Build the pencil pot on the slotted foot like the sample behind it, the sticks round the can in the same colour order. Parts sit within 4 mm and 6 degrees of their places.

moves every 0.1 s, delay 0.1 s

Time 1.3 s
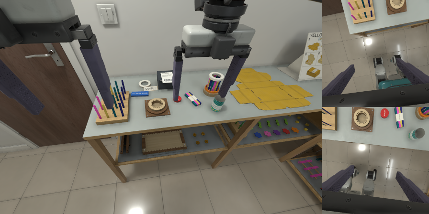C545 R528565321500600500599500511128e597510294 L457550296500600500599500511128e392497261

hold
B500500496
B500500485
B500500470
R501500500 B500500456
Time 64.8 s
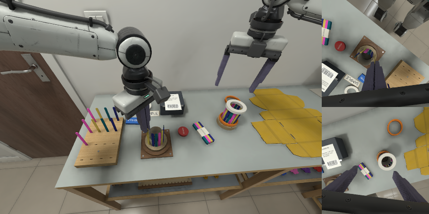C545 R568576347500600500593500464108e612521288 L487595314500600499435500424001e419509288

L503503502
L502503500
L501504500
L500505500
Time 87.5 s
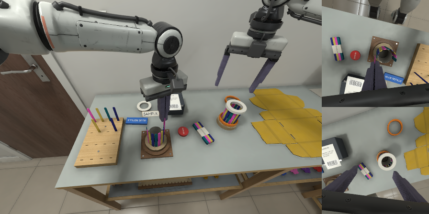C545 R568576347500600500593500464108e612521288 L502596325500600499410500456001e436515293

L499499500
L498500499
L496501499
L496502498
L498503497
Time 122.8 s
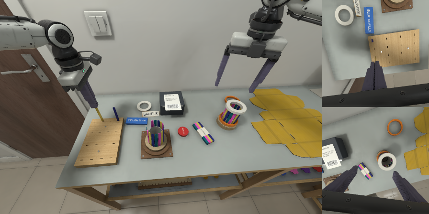C545 R568576347500600500593500464108e612522288 L431595344500600500509500400001e396515279

L502442499500486500500e509475493
L506445498499484500500
L522460493499483500500
L542478487500482500500
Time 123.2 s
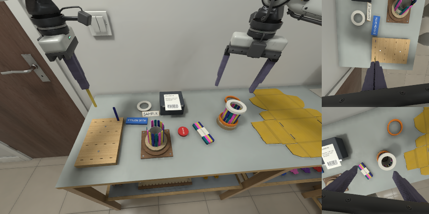C545 R568576347500600500593500464108e612522288 L433571343500600500531500405001e400505275

L553491484500483500500e522483502
L555497483500484500500e526483503
L555500482500484500500e527486504
L556501482500484499500e529488505
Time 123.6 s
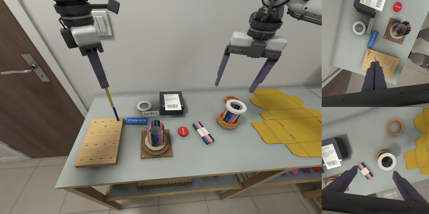C545 R568576347500600500593500464108e612521288 L456567336500600501555501416001e409497276

L556503482499484499500e531490506
L554507483499484499500e532493506
L543523486500488499500e526499507
L529540489500493500500
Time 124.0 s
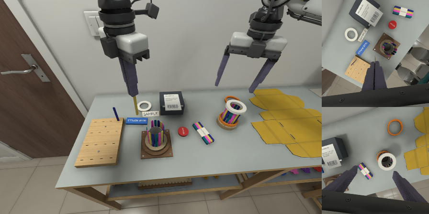C545 R568576347500600500593500464108e612521288 L481570328500600500573500431001e423492278

L516548492
L507546495500499499500e504514511
L503536497e502511508
L502525499e502508506
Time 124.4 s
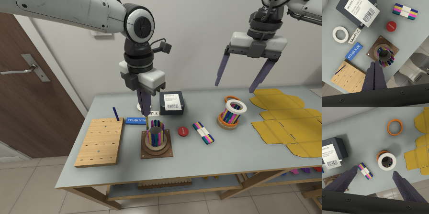C545 R568576347500600500593500464108e612521288 L487590325500600500576500435001e429497283

L501514499
hold
hold
hold
L500500500
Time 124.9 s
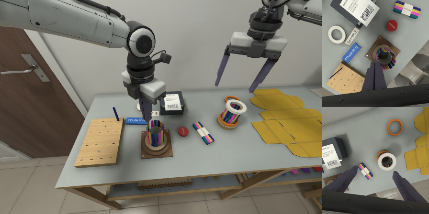C545 R568576347500600500593500464108e612522288 L488595325500600500576500435001e430499285

L502502499
L504503498
L504503499
L502503500
L501504500
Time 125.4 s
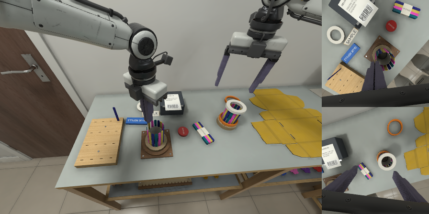C545 R568576347500600500593500464108e612522288 L489596324500600500576500435001e431500285

L500505500
L500504500
L500504500
L500504500
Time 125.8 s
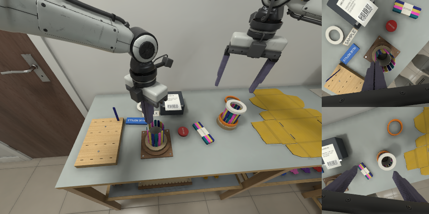C545 R568576347500600500593500464108e612522288 L489597324500600500576500435001e431501286

L500504500
hold
hold
L499500500500500500517
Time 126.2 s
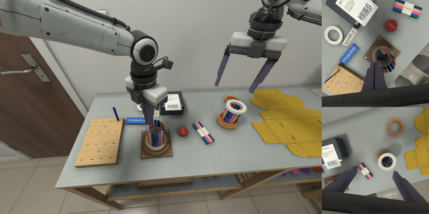C545 R568576347500600500593500464108e612522288 L489599324500600500576500435001e431501286

hold
hold
L500500500
hold
